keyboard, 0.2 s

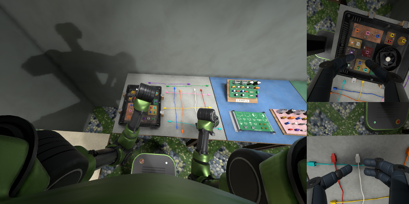R 356 753 242, 0 100 0, -100 0 -1, 22, tips 0 -20 130, 12 19 131, -12 19 131. L -79 609 352, -18 98 -2, -10 0 100, 33, tips 0 26 145, 12 -16 146, -12 -31 146. Base. Camera 792, 0 85 52, 100 0 0

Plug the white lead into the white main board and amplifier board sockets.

R> f22 x1 L> x1
